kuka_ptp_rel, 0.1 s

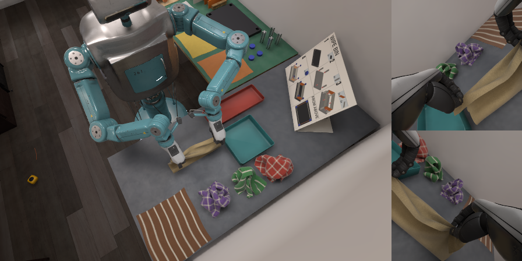R joints 67 14 -51 90 28 -96 50, 590 -77 873, -12 0 -99, 99 -2 -12, 0, tips 16 43 123, 20 57 125, 4 53 123. L joints 98 30 -95 92 59 -71 69, 593 115 873, -13 0 -99, -99 1 13, 0, tips 15 -45 121, 21 -53 124, 4 -55 123. Torso joints 235. Base. Camera 912 -132 1781, -40 19 -90, 51 86 -5

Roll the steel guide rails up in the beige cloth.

R: PTP_REL {A1 0.55, A2 -0.69, A3 0.03, A4 -2.83, A5 0.29, A6 1.27, A7 -1.04}
L: PTP_REL {A1 0.19, A2 -1.16, A3 -0.75, A4 -2.87, A5 1.32, A6 1.16, A7 -1.51}
